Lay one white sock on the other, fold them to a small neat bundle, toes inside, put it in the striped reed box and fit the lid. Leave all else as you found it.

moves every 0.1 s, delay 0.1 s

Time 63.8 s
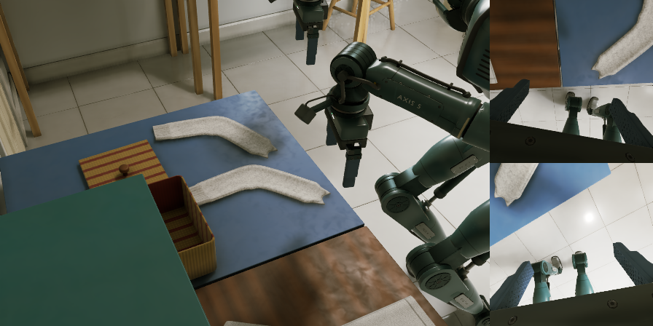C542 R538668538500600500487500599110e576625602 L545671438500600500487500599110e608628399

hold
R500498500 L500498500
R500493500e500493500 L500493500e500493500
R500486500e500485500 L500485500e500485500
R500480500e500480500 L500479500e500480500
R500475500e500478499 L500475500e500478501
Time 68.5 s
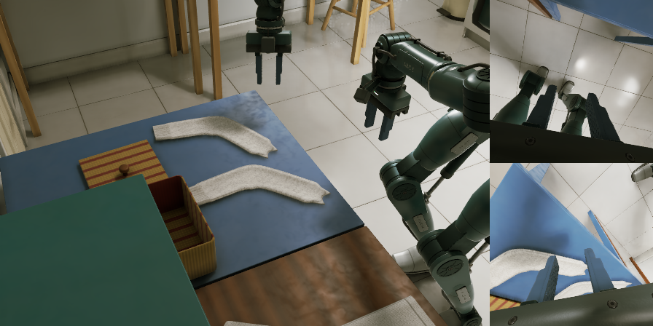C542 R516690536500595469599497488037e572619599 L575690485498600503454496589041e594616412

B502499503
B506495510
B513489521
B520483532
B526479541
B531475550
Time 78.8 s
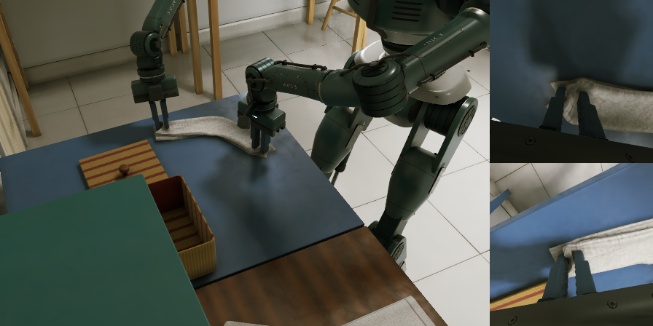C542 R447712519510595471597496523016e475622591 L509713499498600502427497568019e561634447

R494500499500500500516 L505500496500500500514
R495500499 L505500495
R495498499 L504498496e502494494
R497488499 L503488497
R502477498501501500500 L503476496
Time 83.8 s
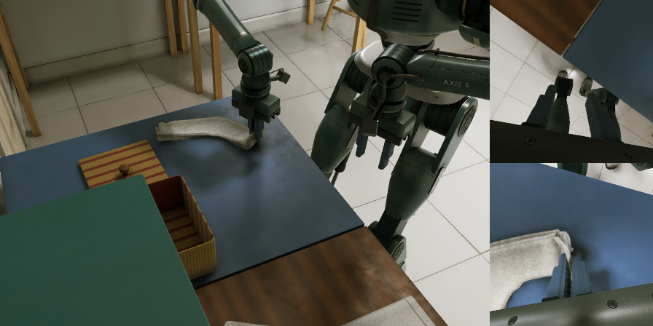C542 R506706504502600502578499438005e471623564 L562675445497600502427497568041e628608406

R485480513497492492500
R489487511498494494490
R494494506
R498499502
R500501500500499500500
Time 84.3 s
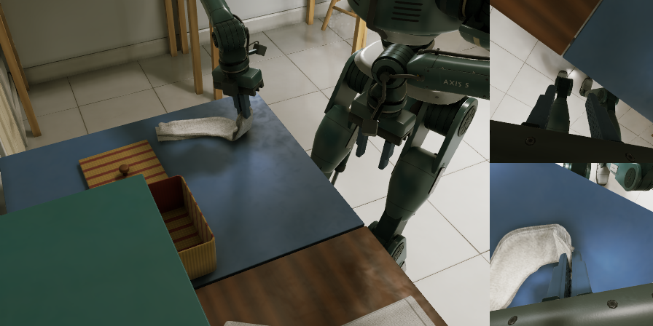C542 R500696510514599497585486449005e471618580 L562675445497600502427497568041e628608406

hold
hold
R500500500
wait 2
R495499504499498498500
R490498509498496496500e503496515
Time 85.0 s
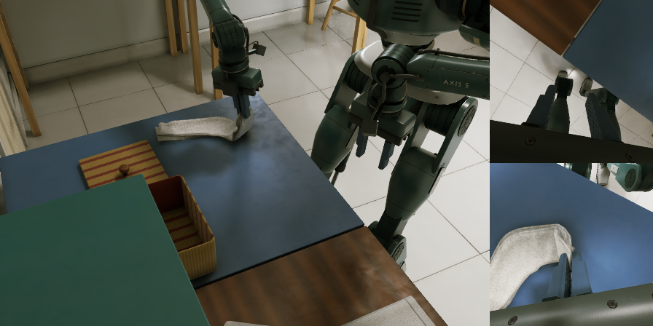C542 R500697510514599497585486450005e471618580 L562675445497600502427497568041e628608406

R483498513496494494500e505495523
R478500514495492493500
R475504512495492493500
R475509509495492493500
R476514507494492493500
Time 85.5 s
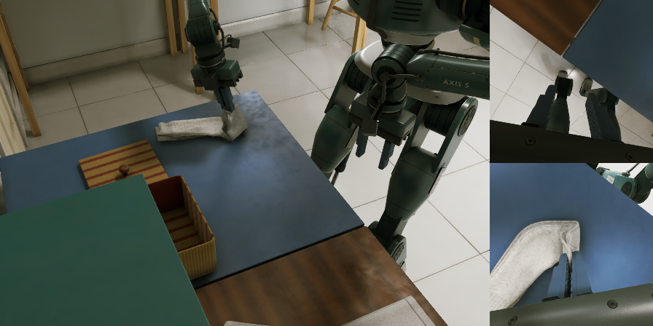C542 R489697517526596493588473462005e474617590 L562675445497600502427497568041e628608406

R479518506495492494500
R482521505496494496500
R486521504497496497500
R491516503
R495510502500500500531
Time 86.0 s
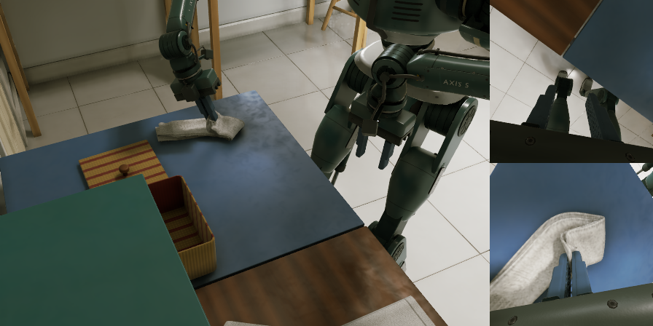C542 R479707520536593489589462473005e474621591 L562675445497600502427497568041e628608406

R498505501
hold
hold
hold
hold
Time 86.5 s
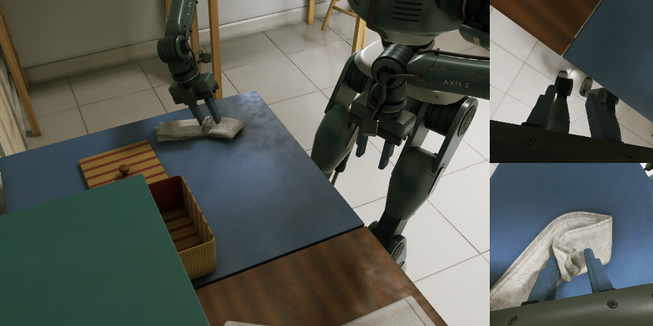C542 R479709520536593489589463473036e474622590 L562675445497600502427497568041e628608406

R499498500
R497491500
R493484501500499500500
R485478502500496502500
R476478502500493504507
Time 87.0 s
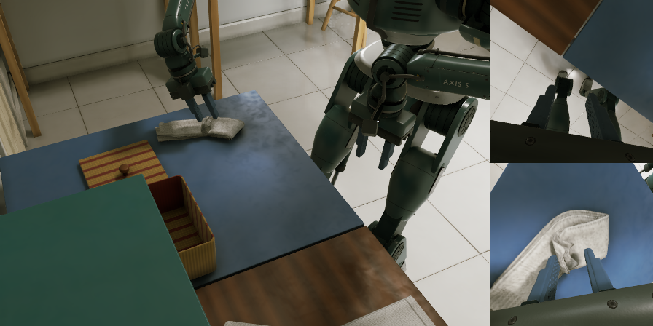C542 R476704520536593490589463474036e475621591 L562675445497600502427497568041e628608406

R466487498500486509500
R456498495501479513509e493496478
R452504493501476515500e493497475 L500500500
R452504493501476515500e495498478
R461504495500480512500e496500482
